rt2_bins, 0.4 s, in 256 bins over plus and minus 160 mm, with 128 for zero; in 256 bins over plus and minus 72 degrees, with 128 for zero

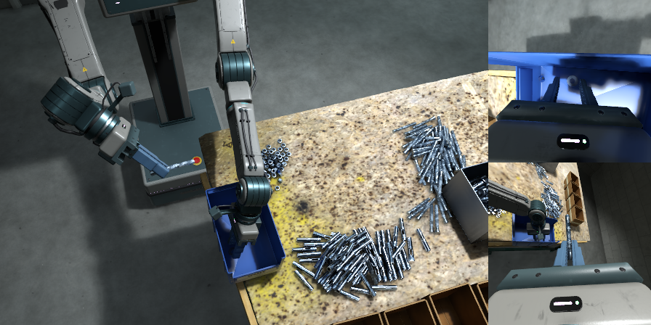R 787 -61 1278, 52 62 -59, 77 -4 64, 8. L 853 62 893, 30 -33 -90, -95 0 -32, 38. Camera 1210 -16 1999, -48 14 -87, 27 96 0

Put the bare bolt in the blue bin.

0 128 128 128 128 128 128 255 124 130 141 128 128 128 166
